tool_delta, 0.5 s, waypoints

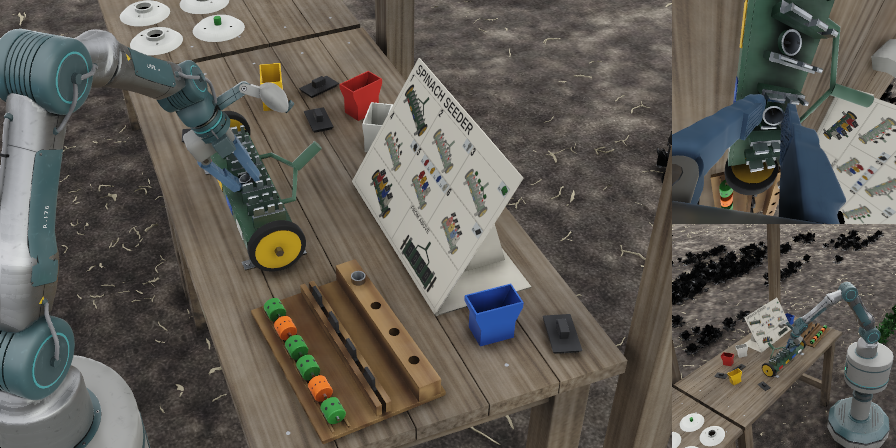R -217 1079 1435, 39 91 14, 86 -42 30, 24. Base. Camera 1196, -3 64 76, 100 5 0

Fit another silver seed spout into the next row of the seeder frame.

R499499503500500500510
